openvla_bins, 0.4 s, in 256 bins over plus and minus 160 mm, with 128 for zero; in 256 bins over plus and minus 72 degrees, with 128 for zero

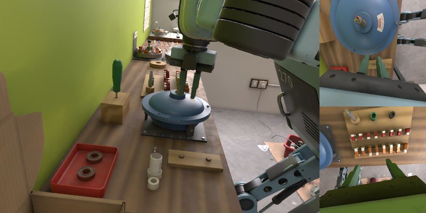R 122 -229 1015, -9 91 41, -11 -42 90, 75. L 77 -39 672, -10 90 43, 94 23 -27, 22. Base. Camera 387, 9 -90 -42

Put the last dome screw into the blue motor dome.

128 128 128 128 128 128 173 88 153 98 134 69 101 50 128 128 128
